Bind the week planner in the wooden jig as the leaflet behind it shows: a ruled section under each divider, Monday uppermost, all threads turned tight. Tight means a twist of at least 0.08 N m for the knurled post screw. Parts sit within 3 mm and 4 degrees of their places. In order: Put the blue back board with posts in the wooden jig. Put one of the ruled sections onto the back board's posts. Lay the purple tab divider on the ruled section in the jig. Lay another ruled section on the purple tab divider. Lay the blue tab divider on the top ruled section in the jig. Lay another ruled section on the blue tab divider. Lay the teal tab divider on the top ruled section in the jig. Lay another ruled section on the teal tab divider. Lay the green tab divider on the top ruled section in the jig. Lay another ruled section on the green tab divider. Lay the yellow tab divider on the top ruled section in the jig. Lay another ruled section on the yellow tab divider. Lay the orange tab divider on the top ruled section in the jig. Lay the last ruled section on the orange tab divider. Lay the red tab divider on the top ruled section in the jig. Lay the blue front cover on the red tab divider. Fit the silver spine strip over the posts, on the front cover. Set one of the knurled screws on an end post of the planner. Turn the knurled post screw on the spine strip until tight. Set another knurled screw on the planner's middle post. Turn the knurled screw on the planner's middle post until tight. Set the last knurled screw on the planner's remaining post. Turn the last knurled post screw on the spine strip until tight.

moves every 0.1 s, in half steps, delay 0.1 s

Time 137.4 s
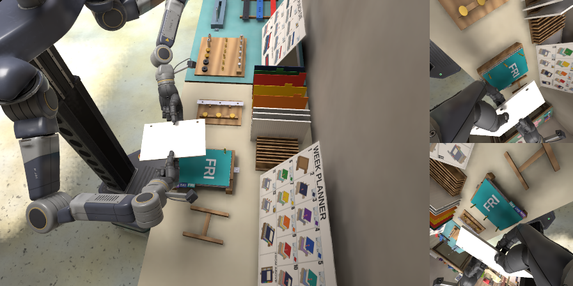C557 R457685359501497600508600503000t515537624i523552625m505551625r490542557l478542551e377678314 L457684392507500400486401499018t515469624i522435625m508435625r490459559l478459554e467627509

Lr500500503l500500503
Li500502500r500500502l500500502
L497498503r500500502
L497498508i500501500
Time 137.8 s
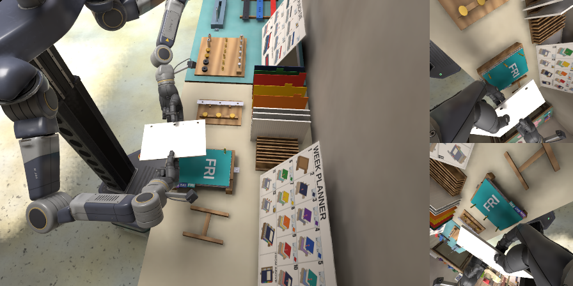C557 R457685359501497600508600503000t516536624i523552625m508551625r490542556l478542551e377678314 L457684392507500400486401499021t515471625i524434625m507435626r490459564l478460558e467628509

L499500512r500500501l501500501
L498498525500498500500
Rt500520492 L500496538499496503500l500501501
R502500499500502500500 L510490542493492510500
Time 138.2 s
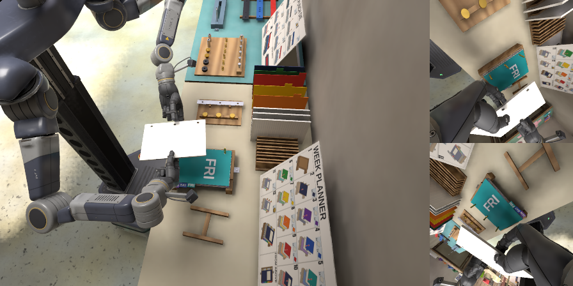C557 R457685359501497600508600503000t516536624i523552625m508551625r490542556l478542551e377678314 L457684395508500400486401499021t515471625i524435626m507435626r490459566l479460559e466627512

R508504494501502502500 L523486540490486518500
R526514479500506504500 L531482534487480524500
R546526466502510508500 L537478527485478525500
R558546463501512511500e545482493 L540478525483478525500
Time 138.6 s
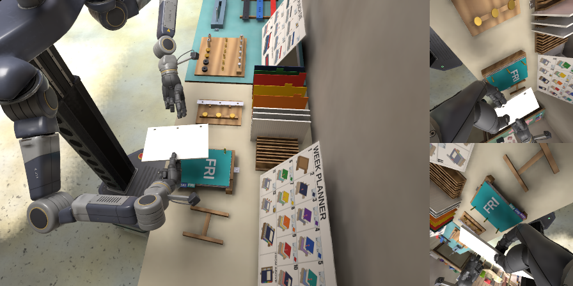C557 R460687357503497600506600502000t516536624i523552625m508551625r490542556l478542551e379677313 L462681404518495402498400505021t515471625i524435625m507435626r490460566l478461560e457624523

R558562469501512511500e547484498 L541478527483478525500
R543570484502510508500e539498508 L537478527485478525500
R526570499500506504500e528508513 L531478525487480524500t500495500i500504500m500505500
R511556504 L524484518489484518500i500505500
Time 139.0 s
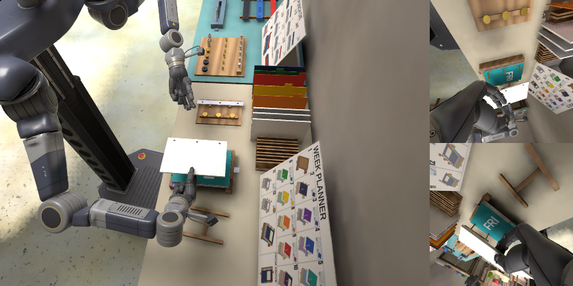C557 R472699350511497599499600504000t516536624i523552625m508551625r490542556l478542551e389674313 L472676409536489407515403518021t515471625i524435625m507435626r490460566l478461560e449622530

R502536504 L516490510492490510500t500497499i500502499m499502499
R499518503 L507494506t501489497i499505499m499505498r500500499l501499498
Lt500496499i500502500m500503499r500501500l501500500
R498500501 Lt501492498i500505499m500505499r500500498l501500499
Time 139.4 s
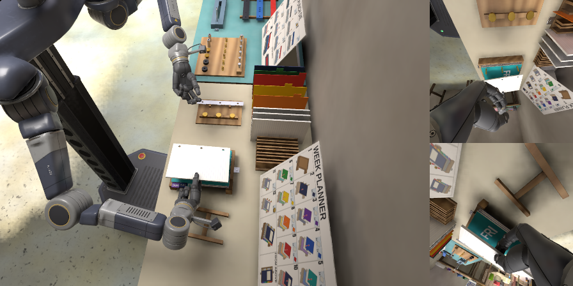C557 R474708351512497599498600503000t516536624i523552625m508551625r490542556l478542551e390676315 L476673412545487411523406525010t515465624i523440625m506440625r490460565l478461559e447621532

Lt501489496i499506498m500506498r500500497l500500497
Ri499493497m497490495 Lt499505501i500498500m500497501r500500501l500500501
Lt499509503l500500502
Lr500500502l500500502
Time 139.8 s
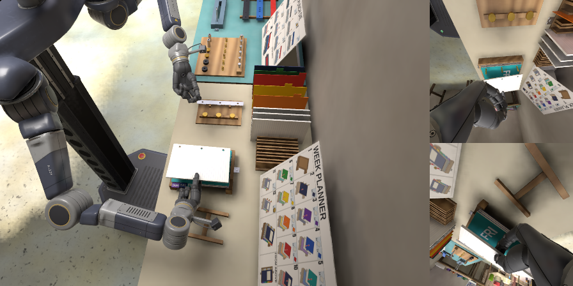C557 R474708351512497599498600503000t515536624i523552625m507551625r490542556l478542551e390676316 L476673412545487411523406525000t516457621i523444624m506445623r490460564l479461557e446621532

Rm500491496 Lr500500501
hold
L508498503499496503500i500500501
L532494507497486503500
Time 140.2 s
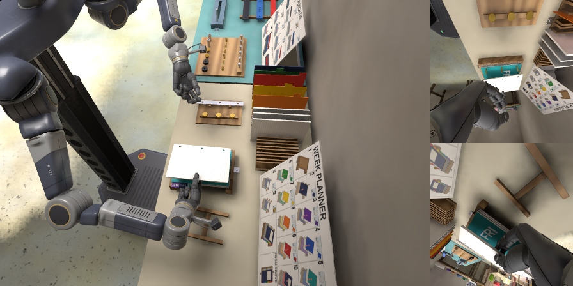C557 R474708351512497599498600503000t515536624i523552625m507551625r490542556l478542551e390676316 L476673412545487411523406525010t515466624i523440625m506440625r490460566l479461559e446621532

Rm498490494 L564488515494472507500
L594484527488460512500e490546511
L618480545485448520500e483558512
L631482565480438529500e481566511
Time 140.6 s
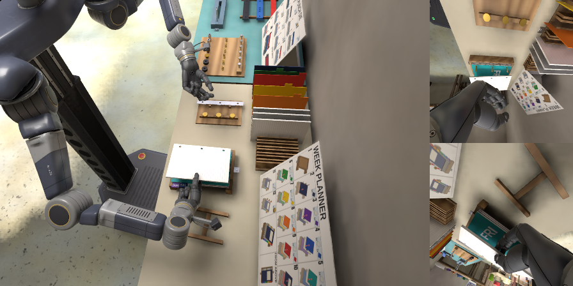C557 R474708351512497599498600503000t515536624i524552625m506551625r490542556l478542551e390676316 L490671416562486422522409534011t515466625i523440626m506440625r490460566l479461559e445626533

Rm499491496 L632484587475434536500e477574506
L623492604467434544500e469582505
L603500613460436551500e467586500
L581508615455442556500e468586493
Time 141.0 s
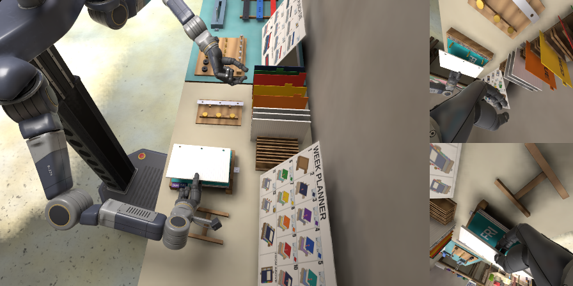C557 R474708351512497599498600503000t515536624i524552625m506551625r490542556l478542551e390677316 L520669435592497462523424561011t515466625i523440626m506440625r490460566l479461559e440641535

L556512608449450557500e469582486
L533514595447460553500e466574485
L516510578447470547500e470564483
L505506564450478536500e475552483
